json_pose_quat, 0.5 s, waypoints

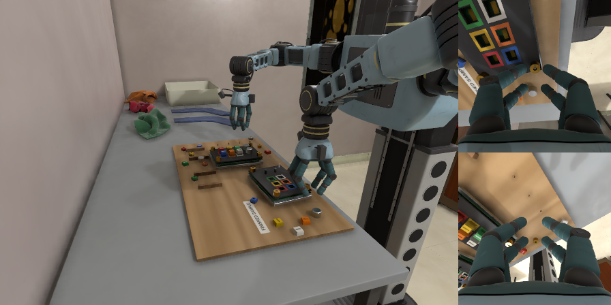R 382 -318 93, 0 0 -100, -62 -78 0, 22, tips 18 -19 131, 19 19 131, -19 19 131, -19 -19 131. L 335 114 54, 1 6 -100, -99 15 0, 23, tips 19 20 131, 19 -20 131, -19 -19 131, -19 19 131. Base. Camera 693 629 403, -25 -89 -39, -96 27 0
{"right": {"position": [0.382, -0.318, 0.093], "rotation": [0.001, -0.944, 0.329, 0.002], "gripper": 0.022, "thumb": [0.018, -0.019, 0.131], "index": [0.019, 0.019, 0.131], "middle": [-0.019, 0.019, 0.131], "ring": [-0.019, -0.019, 0.131]}, "left": {"position": [0.335, 0.114, 0.054], "rotation": [0.024, -0.652, 0.757, 0.021], "gripper": 0.023, "thumb": [0.019, 0.020, 0.131], "index": [0.019, -0.020, 0.131], "middle": [-0.019, -0.019, 0.131], "ring": [-0.019, 0.019, 0.131]}, "base": [0.000, 0.000, 0.000]}

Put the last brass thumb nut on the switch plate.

{"right": {"position": [0.339, -0.293, 0.094], "rotation": [0.010, -0.983, 0.169, 0.075], "thumb": [0.018, -0.020, 0.131]}, "left": {"position": [0.355, 0.165, 0.097], "rotation": [0.012, -0.653, 0.758, 0.009], "thumb": [0.019, 0.019, 0.131], "index": [0.019, -0.019, 0.131]}}
